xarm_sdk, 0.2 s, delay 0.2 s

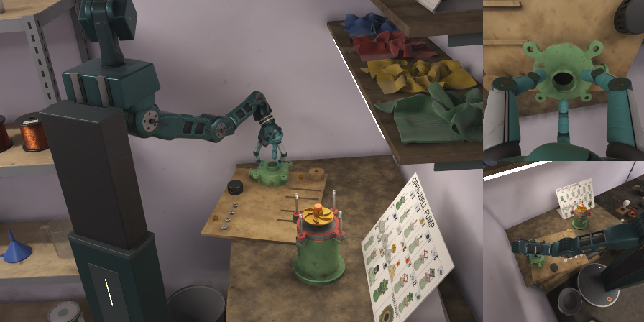R 622 -145 97, 0 0 -100, 29 96 0, 64, tips 0 -40 152, 35 20 152, -35 20 152. Base. Camera -928 -946 1041, 75 46 -47, 48 -87 -8
arm.set_servo_cartesian([622.0, -145.1, 97.5, 179.9, 0.0, 163.1])
arm.set_gripper_position(368)
arm.move_thumb(0.0, -40.4, 152.4)
arm.move_index(35.0, 20.2, 152.4)
arm.move_middle(-34.8, 20.1, 152.3)
base.move(0.0, 0.0, 0.0)

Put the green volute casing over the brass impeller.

arm.set_servo_cartesian([621.7, -145.1, 78.0, 179.9, 0.0, 163.1])
arm.set_gripper_position(371)
arm.move_index(35.6, 20.0, 152.4)
arm.move_middle(-35.3, 19.8, 152.3)
